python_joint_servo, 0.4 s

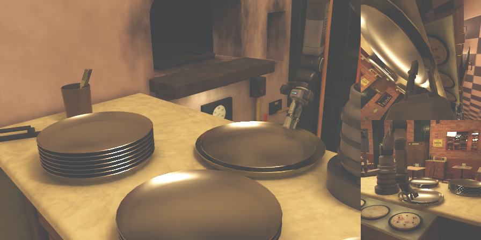R joints 47 64 108 -141 -41 -70, 282 -175 34, 2 59 -81, -24 -78 -58, 14. Camera -152 772 420, 63 -70 -33, -75 -66 -5
arm.servo_j([0.812, 1.122, 1.890, -2.453, -0.724, -1.223])
arm.gripper.move(0.014)

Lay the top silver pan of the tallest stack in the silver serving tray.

arm.servo_j([0.808, 1.038, 1.918, -2.527, -0.704, -1.140])
arm.gripper.move(0.030)
